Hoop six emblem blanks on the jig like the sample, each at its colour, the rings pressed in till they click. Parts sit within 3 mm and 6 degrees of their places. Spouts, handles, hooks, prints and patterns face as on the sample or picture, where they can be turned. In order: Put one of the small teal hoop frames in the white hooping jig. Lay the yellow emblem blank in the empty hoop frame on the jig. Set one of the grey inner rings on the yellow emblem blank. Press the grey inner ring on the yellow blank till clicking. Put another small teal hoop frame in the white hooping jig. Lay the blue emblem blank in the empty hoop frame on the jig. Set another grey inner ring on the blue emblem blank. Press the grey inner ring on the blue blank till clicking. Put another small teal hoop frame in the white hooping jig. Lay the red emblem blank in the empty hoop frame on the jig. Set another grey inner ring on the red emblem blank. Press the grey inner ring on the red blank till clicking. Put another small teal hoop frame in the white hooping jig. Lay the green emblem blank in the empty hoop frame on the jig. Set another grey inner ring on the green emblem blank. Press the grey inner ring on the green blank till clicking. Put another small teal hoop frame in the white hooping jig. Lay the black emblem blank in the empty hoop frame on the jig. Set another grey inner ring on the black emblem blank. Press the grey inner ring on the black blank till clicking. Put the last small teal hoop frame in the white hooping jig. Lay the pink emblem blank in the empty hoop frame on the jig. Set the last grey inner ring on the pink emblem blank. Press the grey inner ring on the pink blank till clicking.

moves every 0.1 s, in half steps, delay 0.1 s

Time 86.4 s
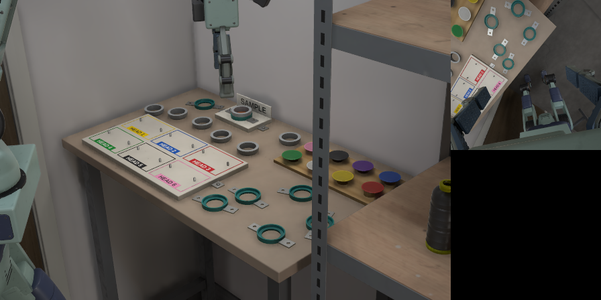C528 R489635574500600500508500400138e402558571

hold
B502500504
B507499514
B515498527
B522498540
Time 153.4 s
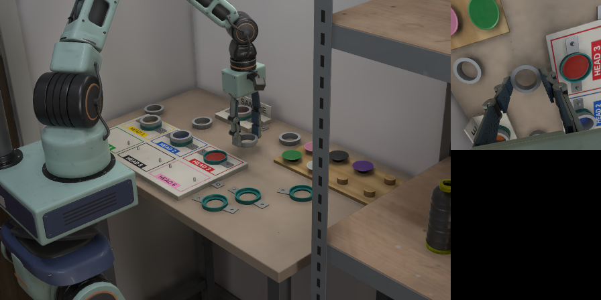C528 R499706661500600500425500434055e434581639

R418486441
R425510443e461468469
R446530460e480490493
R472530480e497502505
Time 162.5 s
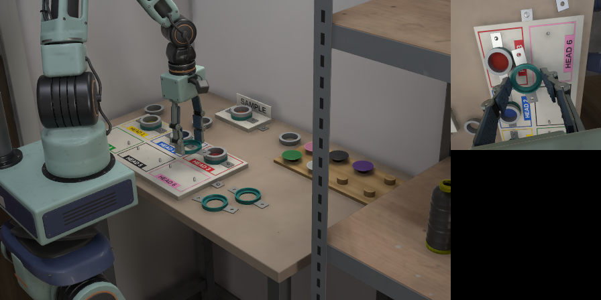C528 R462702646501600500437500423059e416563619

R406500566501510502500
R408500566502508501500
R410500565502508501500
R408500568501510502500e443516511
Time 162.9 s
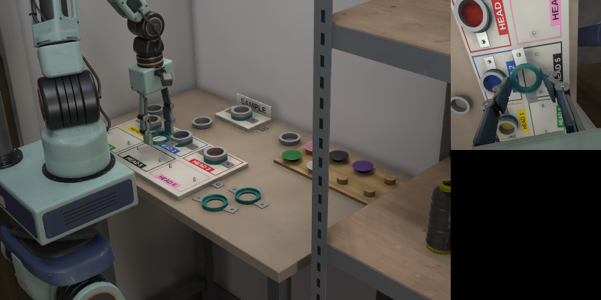C528 R442702660501600500432500427059e404564620

R411500569501510502500e442522515
R413504569502508501500
R416510566502508501500
R437524552
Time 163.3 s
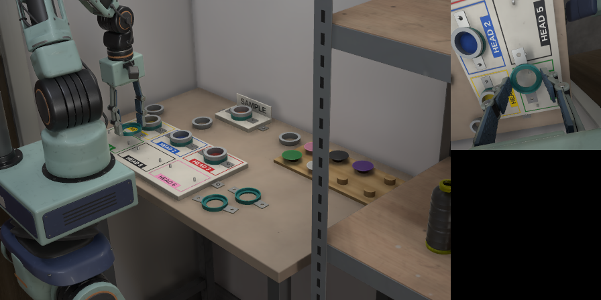C528 R423702674501600500427500432059e391568623

R459532534501504502500
R481522515
hold
hold
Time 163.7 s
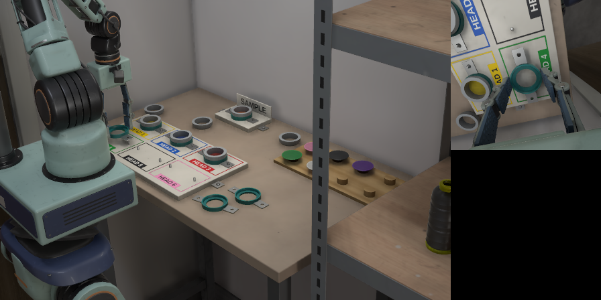C528 R415707681500600500425500434059e385574628

R502500499
hold
R504506499
R504510499500502500500
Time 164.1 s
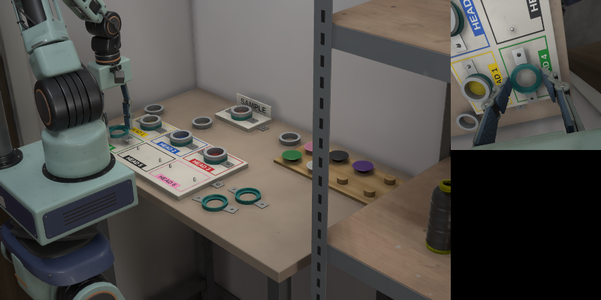C528 R415707681500600500425500434059e386574628

R503514497
R501516498
R500514500
R500508500499500498512
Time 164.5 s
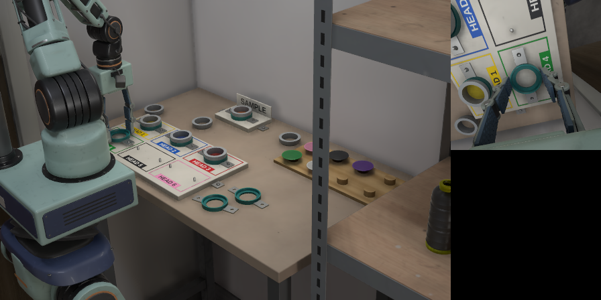C528 R416710680500600500424500435059e386575630

hold
R500500500
hold
R502496499
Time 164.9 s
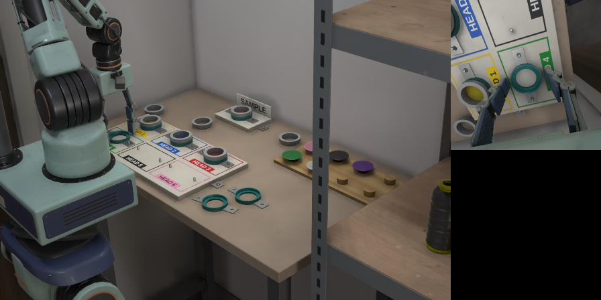C528 R416711680501600500424500435071e386576630

R508478498500494500500
R521458494501484502490
R549460483500474500500
R580472475500468500500
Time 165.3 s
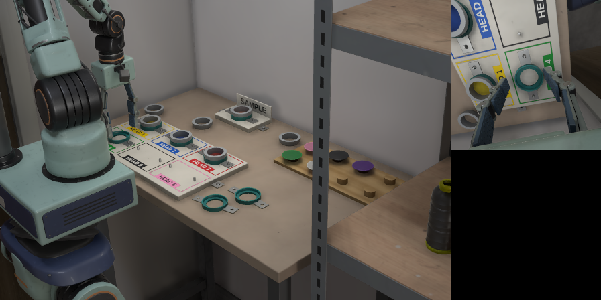C528 R419705680500600500430500429066e388573627

R594486471498464501500
R597494468498462501500
R595500469499462498500
R595500469499462498500
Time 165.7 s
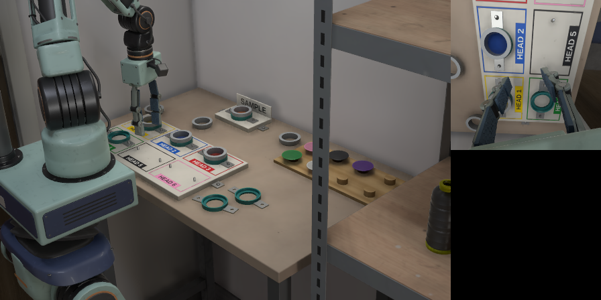C528 R440702673500600500452500412061e401568626

R595500469500462500500e555500506
R598500470500462500500
R597500468498462499500
R597500468498462499500
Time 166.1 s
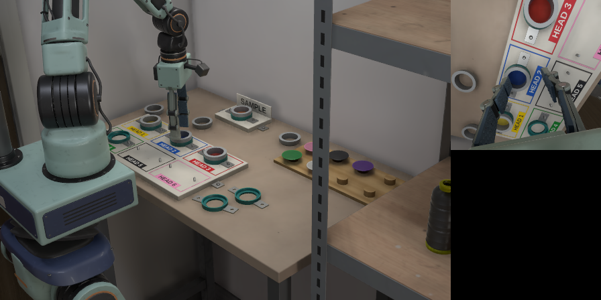C528 R460702666500600500479500402061e414568627

R595500469500462500500
R600500470500460500500
R599500468499460498500
R595500469499462498500
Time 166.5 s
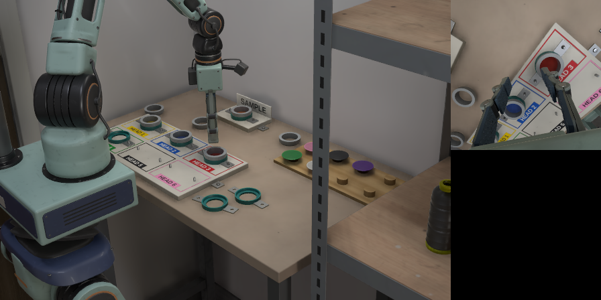C528 R482702659499600500508500400061e428569627

R595500469500462500500
R598500470500462500500
R595500469499462498500
R595500469499462498500
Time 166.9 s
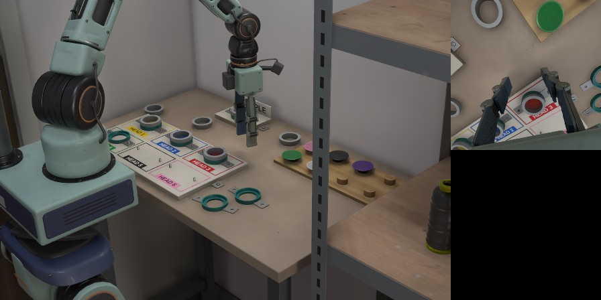C528 R503702652499600500536500407061e442573626

R595504469500462500500
R596508471502464499500e562532492
R574518476502470499500e551530497
R550524485499478498500e539526498
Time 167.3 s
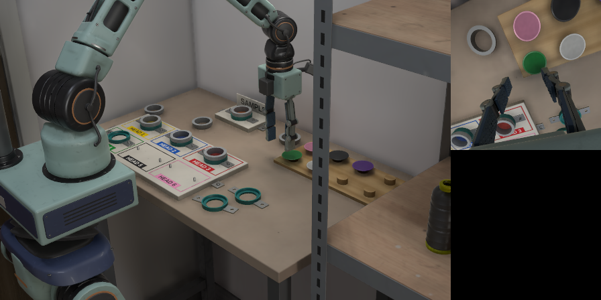C528 R523703646499600500560501420061e456579623

R523516494499490498500
R508506498
hold
hold
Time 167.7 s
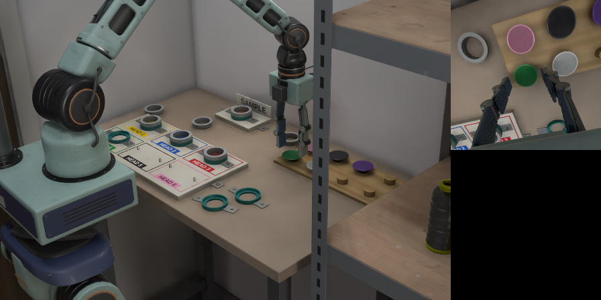C528 R528706644500600500566500425061e462582623

hold
R500508500
R500516500
R500518500
R500514500
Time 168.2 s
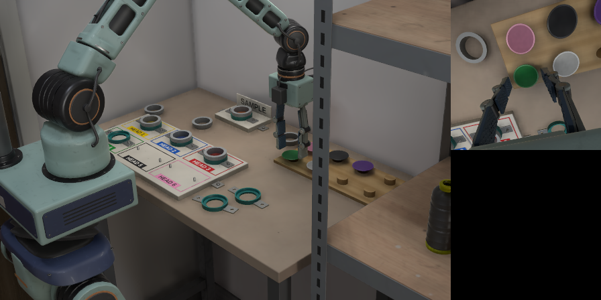C528 R528708644500600500566500425061e463583623

R498508501
hold
hold
R500500500500498500487
